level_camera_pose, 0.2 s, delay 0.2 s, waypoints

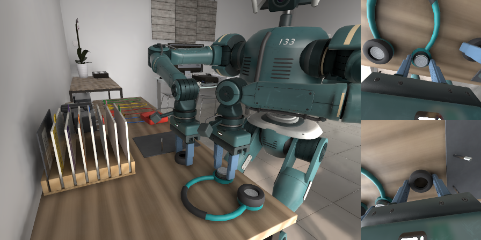R 16 309 549, 0 100 0, -44 0 90, 58. L 121 294 457, 0 100 0, -44 -1 90, 45. Base. Camera 1105, 1 33 95, 100 -2 0
R504577387500600500456500590058 L530574364500600500456499590045 B500500500

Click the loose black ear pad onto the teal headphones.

R504573387500600500456500590048 L530569364500600501457499590045
